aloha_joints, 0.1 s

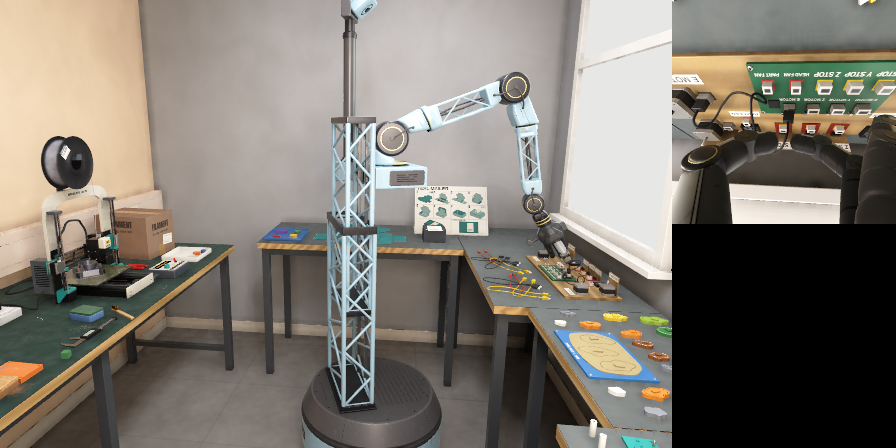R joints 10 63 -2 107 16 -23 -94, 768 -183 86, 49 -23 -84, 40 92 -2, 14, tips 0 -19 158, 30 117 163, 0 18 160, -30 123 158. Torso joints 738. Base. Camera -506 -1774 635, 19 96 -21, 98 -19 0
[0.182, 1.100, -0.030, 1.872, 0.276, -0.398, -1.641, 0.09, 0.000, -0.019, 0.158, 0.030, 0.117, 0.163, 0.000, 0.018, 0.160, -0.030, 0.123, 0.158, 0.738, 0.000, 0.000, 0.000]

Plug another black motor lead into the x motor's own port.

[0.200, 1.042, -0.014, 1.933, 0.376, -0.381, -1.584, 0.11, 0.000, -0.022, 0.158, 0.030, 0.121, 0.160, 0.000, 0.019, 0.160, -0.030, 0.125, 0.157, 0.739, 0.000, 0.000, 0.000]
